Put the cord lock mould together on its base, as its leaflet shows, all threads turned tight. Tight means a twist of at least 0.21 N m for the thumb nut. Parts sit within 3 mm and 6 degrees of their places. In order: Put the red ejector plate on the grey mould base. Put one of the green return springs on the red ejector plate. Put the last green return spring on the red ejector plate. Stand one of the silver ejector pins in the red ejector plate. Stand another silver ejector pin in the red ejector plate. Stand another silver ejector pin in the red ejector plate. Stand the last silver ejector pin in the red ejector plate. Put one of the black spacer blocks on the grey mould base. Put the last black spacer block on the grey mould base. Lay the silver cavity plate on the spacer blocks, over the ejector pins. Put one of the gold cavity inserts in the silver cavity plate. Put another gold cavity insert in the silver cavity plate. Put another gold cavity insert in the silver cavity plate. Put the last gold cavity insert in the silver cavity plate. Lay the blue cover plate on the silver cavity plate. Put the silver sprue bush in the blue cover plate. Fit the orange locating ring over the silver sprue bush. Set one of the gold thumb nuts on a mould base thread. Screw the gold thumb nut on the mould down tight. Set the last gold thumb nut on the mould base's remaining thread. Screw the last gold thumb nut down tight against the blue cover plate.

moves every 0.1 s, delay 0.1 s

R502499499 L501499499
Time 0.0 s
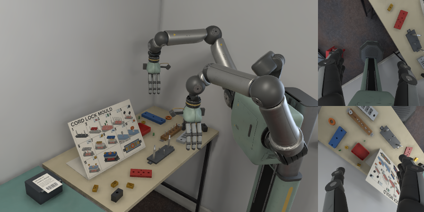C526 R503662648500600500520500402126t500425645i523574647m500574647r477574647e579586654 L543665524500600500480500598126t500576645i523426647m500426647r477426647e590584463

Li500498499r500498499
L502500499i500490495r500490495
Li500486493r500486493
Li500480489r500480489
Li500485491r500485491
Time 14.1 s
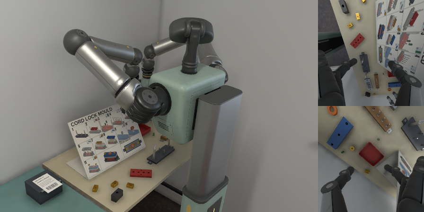C526 R495695671500600500521500402068t500451645i523603629m500537646r477603629e561586666 L478679583499600500424499565073t500549645i523397629m500459647r477397629e428579537

Rt500509500m500488500 L510535488501462500500t500500501m500504500e494525517
Rt500509500m500488500 L510535488500461500500t500493500i500502502m500518497r500502502e495526517
Rt500509500m500490500 L511534488500461500500t500501500i500501500m500501500r500501500e495526517
Rt500510500m500495500 L511534488501461500500t500497500e497527517
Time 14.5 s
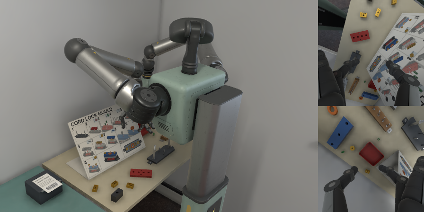C526 R495695672500600500521500402048t500459645i523603629m500525647r477603629e561586666 L481693579500600500402500518059t500545645i523398630m500468646r477398630e426587543

Rt500511500m500496500 L511533489501462500500t500497500i500499499m500491501r500499499
Rt500512499m500498500 L511534488500462500500i500496496r500496496
Rt500512499 L510535488500461500500i500496496r500496496
Rt500504499m500494499 L510535488501461500500i500496496r500496496
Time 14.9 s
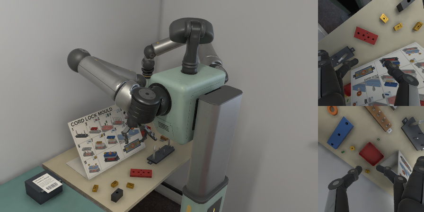C526 R495695671500600500521500402032t500471645i523603629m500520647r477603629e561586666 L486708574499600500408500461064t500542645i523400632m500461646r477400632e426600551

Rt500510497i500497502m500482494r500497502 L511534488501462500500e501534512
Rt500502500i500500499m500501500r500500499 L511534488500462499500e504533511
Ri500501499m500504501r500501499 L511534488500461499500
Rt500501501m500510503 L510534489501462500500
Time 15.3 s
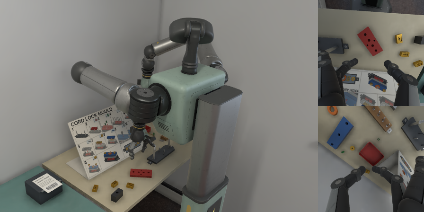C526 R495695672500600500521500402020t500477644i523601630m500515645r477601630e561586666 L491726569500600500451500413063t500542645i523400632m500461646r477400632e428619558

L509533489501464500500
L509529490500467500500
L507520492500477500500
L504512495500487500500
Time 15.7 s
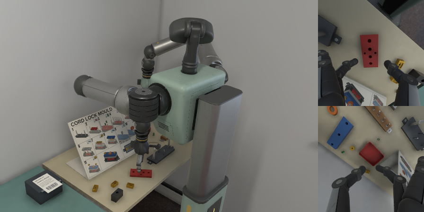C526 R495695672500600500521500402023t500479644i523603629m500519647r477603629e561586666 L494738565500600500494500400063t500542645i523400632m500461646r477400632e429631559

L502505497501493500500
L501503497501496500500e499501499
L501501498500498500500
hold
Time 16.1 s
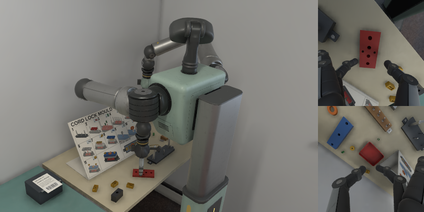C526 R495695672500600500521500402023t500479644i523603629m500519647r477603629e561586666 L495740564500600501504501400063t500542645i523400632m500461646r477400632e430635559

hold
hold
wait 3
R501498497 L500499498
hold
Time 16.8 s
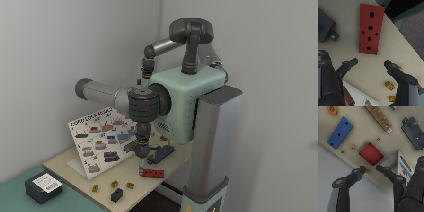C526 R495695671500600500521500402023t500479644i523603629m500519647r477603629e561586666 L495740564500600501504501400063t500542645i523400632m500461646r477400632e430635559

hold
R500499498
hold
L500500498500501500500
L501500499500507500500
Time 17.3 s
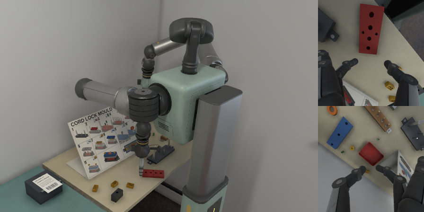C526 R495694671500600500521500402023t500479644i523603629m500519647r477603629e561586666 L495740564500600501504501400063t500542645i523400632m500461646r477400632e430635559

L503499499500515500500
L506499500500527500500
L508499500500538500500e507494510
L508500500500545500500e510492512
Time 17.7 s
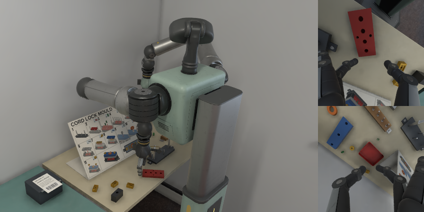C526 R495694671500600500521500402023t500479644i523603629m500519647r477603629e561586666 L497740564500600500472500404063t500542645i523400632m500461646r477400632e432635561

L509500501500548500500e510493512
L509499501500550500500e510494511
L509499500500550500500e511494511
L509500500500550500500e510492512
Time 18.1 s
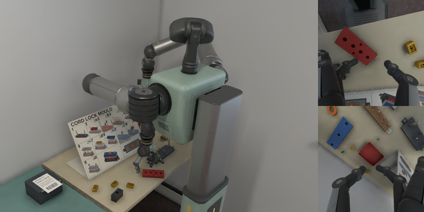C526 R495694671500600500521500402023t500479644i523603629m500519647r477603629e561586666 L500740565500600500415500447063t500542645i523400632m500461646r477400632e437632567

L509500500500550499500e512490511
L509499500500549499500e510490510
L509499500500550500500
L509499501500550500500e505505504
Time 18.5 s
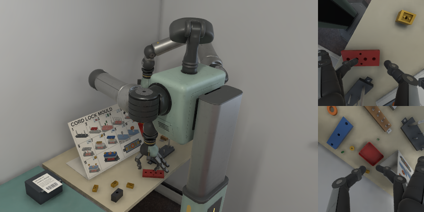C526 R495694671500600500521500402023t500479644i523603629m500519647r477603629e561586666 L505740566500600500404500528063t500542645i523400632m500461646r477400632e444628573

L509500501500550500500e503509502
L509500500500550499500e501512499
L510500500500550499500e504508502
L509500500501548500500e503511501
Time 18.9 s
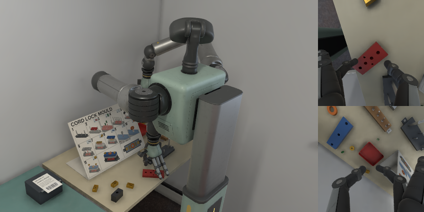C526 R495694671500600500521500402023t500479644i523603629m500519647r477603629e561586666 L508740566500600499441501581063t500542645i523400632m500461646r477400632e446631574

L508499500501544500500e502508501
L506499499500531500500e504503502
L503500499500518500500
L501500499500509500500
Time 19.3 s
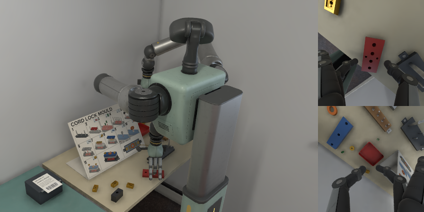C526 R495695671500600500521500402023t500479644i523603629m500519647r477603629e561586666 L511740566500600499494501600063t500542645i523400632m500461646r477400632e448634575

L500499499500504500500
hold
hold
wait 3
L501508499
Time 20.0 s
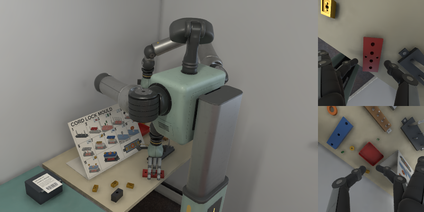C526 R495694671500600500521500402023t500479644i523603629m500519647r477603629e561586666 L511740567500600499499501600063t500542645i523400632m500461646r477400632e448634575

L501517499t500499500i500497497m500502500r500497497e497520494
L501518499t500495500m500505500e496521493
L500514499t500492500m500509500
L500508499t500490500m500505500
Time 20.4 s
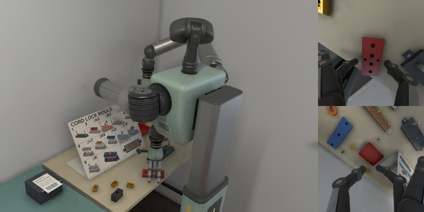C526 R495694671500600500521500402023t500479644i523603629m500519647r477603629e561586666 L511747567500600499499501600059t500540645i523401632m500463646r477401632e448641573

Lt500495500m500505500
Lt500499499m500501500
L500500498t500493498i500498498m500512498r500498498
Lt500486496i500501501m500522494r500501501
Lt500480495i500504503m500530491r500504503
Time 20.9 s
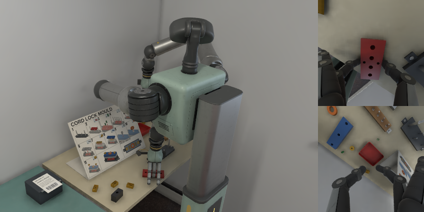C526 R495694671500600500521500402023t500479644i523603629m500519647r477603629e561586666 L511748567500600499499501600048t500534645i523402633m500469646r477401633e448641573

L500498499i500505504m500528491r500506504
L500490499t500479495i500506504m500529491r500506504
L500480499i500507505r500507504
L501468500m500529490r500507504
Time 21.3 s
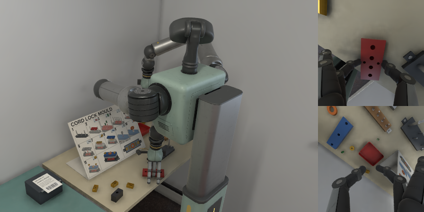C526 R495694671500600500521500402023t500479644i523603629m500519647r477603629e561586666 L511744567500600499499501600046t500533645i523409638m500470646r477409638e448639574

L501459501500499500500t500480495i500506504r500507504
L502459508500494500500t500481495i500504502m500529490r500507504
L504463518500489500500i500502501r500507504
L506471529500483500500i500502501r500507504
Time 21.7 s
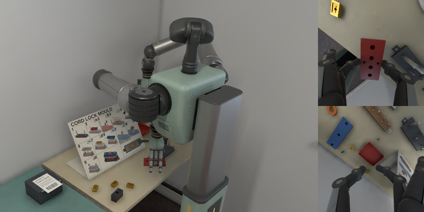C526 R495694671500600500521500402023t500479644i523603629m500519647r477603629e561586666 L512729570500600500493500600046t500533645i523414642m500469646r477416642e447629575

Re499501500 L508477537500477500500i500503502m500528491e509474506
L509479544500473500500e514471508
L510479546500473500500e513479507
L510479546500472500500t500482496i500500499
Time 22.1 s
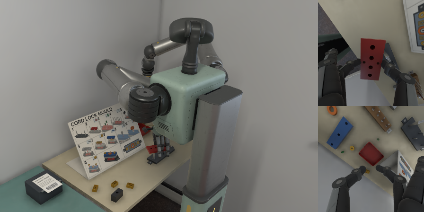C526 R495694671500600500521500402023t500479644i523603629m500519647r477603629e561586666 L516719587500600499459501591046t500533645i523417643m500469646r477422645e451618577

L509479545500472500500e518486508
L508483541501475500500i500500499e520482508
L508490534501480500500i500504502e517490507
L505507524501485500500e514504507
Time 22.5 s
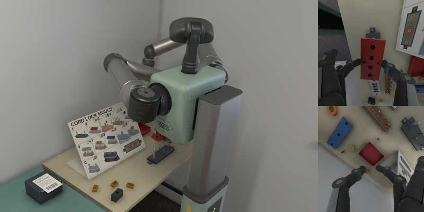C526 R495695671500600500521500402023t500479644i523603629m500519647r477603629e561586666 L521711608500600499425501566046t500533645i523418643m500469646r477422645e460610581

L503522514501491500500i500505502m500527491e511516507
L501529505501496500500e506524505
L500531500e501528503
Re498503500 L500531498t500483496
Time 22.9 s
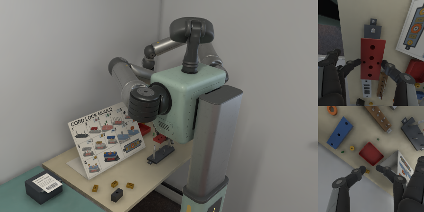C526 R495694671500600500521500402023t500479644i523603629m500519647r477603629e561586666 L522721612500600500419500559046t500533645i523423645m500469646r477422645e463616583

L500530498e502527501
L501523498e500525499
L500515498e500519499
L500509498e500513499
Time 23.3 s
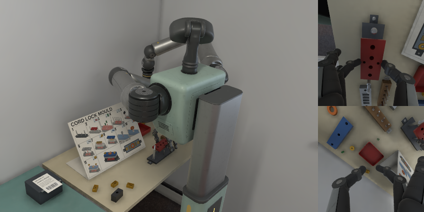C526 R495694671500600500521500402023t500479644i523603629m500519647r477603629e561586666 L522734612500600500419500559046t500533645i523423645m500469646r477422645e463630583

L500505499e501506500
hold
hold
hold
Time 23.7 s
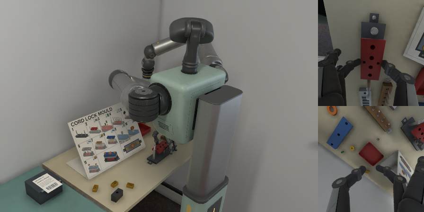C526 R495694671500600500521500402023t500479644i523603629m500519647r477603629e561586666 L522736612500600500419500559046t500533645i523423645m500469646r477422645e464631583

L500499498
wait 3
L500499499499500500500
L501501499498500500500
L501502499498500500500
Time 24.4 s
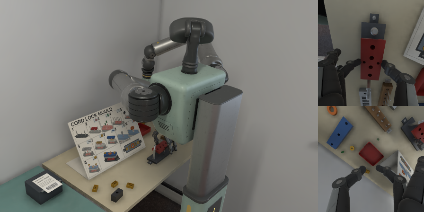C526 R495694671500600500521500402023t500479644i523603629m500519647r477603629e561586666 L522736612500600498419501559046t500533645i523423645m500469646r477422645e464632583

hold
L500501498
L500501498
L500502499
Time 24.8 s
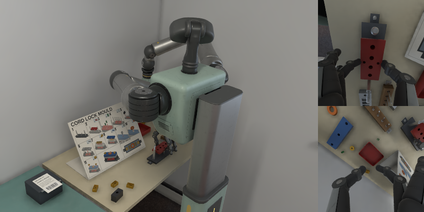C526 R495694671500600500521500402023t500479644i523603629m500519647r477603629e561586666 L522737612500600497419502559046t500533645i523423645m500469646r477422645e465632583

L501502499
L501502498
L500502499
L500503499
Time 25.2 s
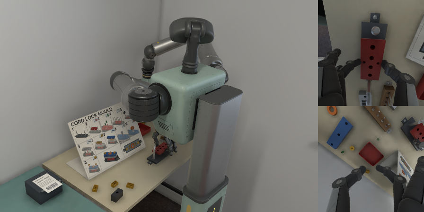C526 R495694671500600500521500402023t500479644i523603629m500519647r477603629e561586666 L522739612500600497419502559046t500533645i523423645m500469646r477422645e465633583

L500504499e500508499
L500504499e499511498
L500503498e499511498
L500503498e499509498
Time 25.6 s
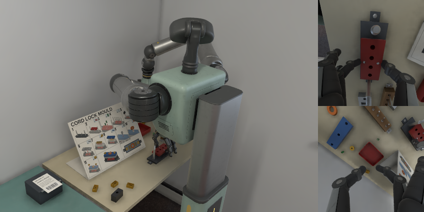C526 R495694671500600500521500402023t500479644i523603629m500519647r477603629e561586666 L522741612500600497419502559046t500533645i523423645m500469646r477422645e465636583

L500504499
L500504499
L500503499
L500503498
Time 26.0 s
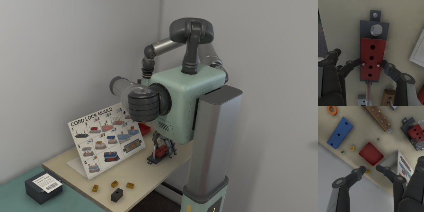C526 R495694671500600500521500402023t500479644i523603629m500519647r477603629e561586666 L522743612500600497419502559046t500533645i523423645m500469646r477422645e465639582

L500504498
L500504499
L501503499
L501502498
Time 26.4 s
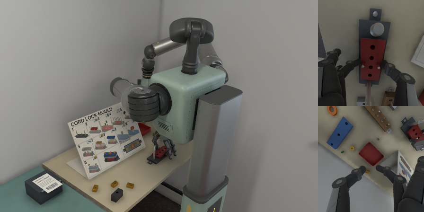C526 R495694671500600500521500402023t500479644i523603629m500519647r477603629e561586666 L522745612500600497419502559046t500533645i523423645m500469646r477422645e465640582

L500501498
L500499499
hold
hold
L500499498
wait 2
R508498499 L500498499t500486497m500522494
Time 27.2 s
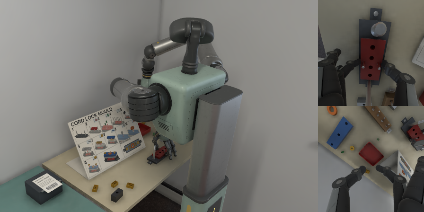C526 R495694671500600500521500402023t500479644i523603629m500519647r477603629e561586666 L522745612500600498419502559046t500533645i523423645m500469646r477422645e465641582

R518498499 Lt500495499m500509498
R533498499 Lt500501500m500500501
R547497500 Lm500499500
R556497500 Lt500501500
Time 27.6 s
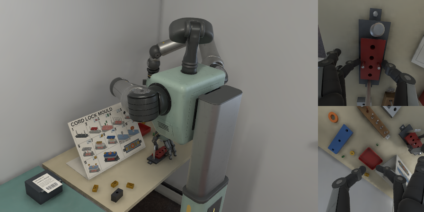C526 R508694671500600500521500402023t500479644i523603629m500519647r477603629e575586667 L522745612500600498419502559050t500535645i523423645m500468647r477422645e465640582

R559497500 Lm500500499
R559497500e561515498 Lt500502500i500498499m500498500r500498499
R560497500e564524495 L499498498t500505500i500492496m500494500r500492496
R561497500 L499493498t500506500i500484491r500486492
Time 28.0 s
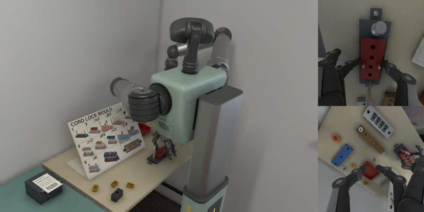C526 R531693671499600500521501402023t500479644i523603629m500519647r477603629e595589666 L522745612500600498419502559052t500536645i523422645m500467647r477421645e465640582

R557497500 L500488499t500502500i500485492m500499500r500486492
R542498499 L500486499t500503500i500484490m500497500r500487491
R525498499e522522492 L500486499501500500500t500504500i500489492m500496500r500490492
R517498500e512505493 L498487498i500493494r500495496
